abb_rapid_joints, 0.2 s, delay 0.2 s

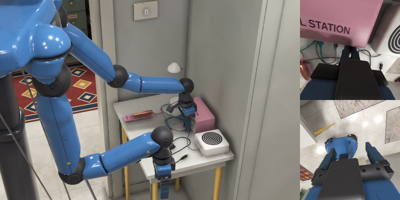R joints 0 -2 116 0 -114 1, 408 -213 875, 0 0 -100, 0 -100 0, 94. L joints 4 32 47 -1 -74 4, 628 254 764, 8 1 -100, 14 -99 0, 11. Torso joints 705. Base. Camera 165 -1335 2037, 15 81 -57, 98 -18 0
T_ROB_R: MoveAbsJ [-0.5,-2.3,115.9,0.0,-113.6,0.5], vmax, fine, tool0;
T_ROB_R: g_MoveTo 94.0;
T_ROB_L: MoveAbsJ [3.8,32.5,46.6,-0.5,-74.2,4.4], vmax, fine, tool0;
T_ROB_L: g_MoveTo 11.5;
Set_torso [704.7];
Set_base [0.0,0.0,0.0];

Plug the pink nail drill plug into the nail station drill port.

T_ROB_R: MoveAbsJ [-0.6,-1.9,115.3,0.0,-113.6,0.6], vmax, fine, tool0;
T_ROB_L: MoveAbsJ [4.0,36.2,39.7,-0.4,-70.6,4.1], vmax, fine, tool0;
T_ROB_L: g_MoveTo 0.0;
Set_base [-0.1,0.0,0.0];
